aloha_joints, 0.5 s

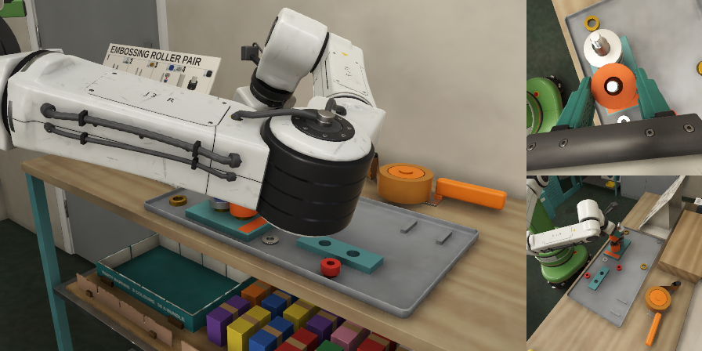R joints 58 76 -83 106 -78 76 -45, 760 80 158, 0 55 -84, 100 0 -1, 51. Torso joints 404. Camera 248 -585 432, 60 71 -37, 76 -64 0
[1.014, 1.328, -1.450, 1.843, -1.369, 1.334, -0.781, 0.54, 0.404]

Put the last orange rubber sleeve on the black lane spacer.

[1.020, 1.274, -1.477, 1.833, -1.418, 1.331, -0.814, 0.70, 0.406]
